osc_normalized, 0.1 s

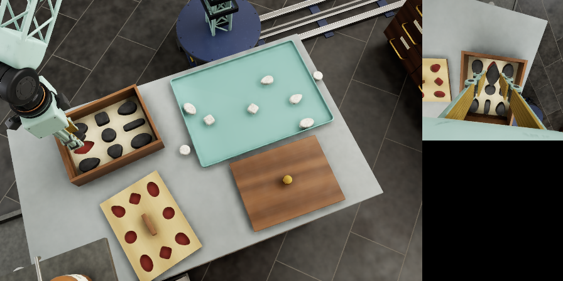R 717 -747 116, 0 0 -100, -100 -9 0, 43. Camera 1200 -471 1083, -31 10 -94, 35 94 -2

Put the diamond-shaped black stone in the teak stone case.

[-0.001, 0.000, -0.011, 0.000, 0.000, 0.000, 0.58]
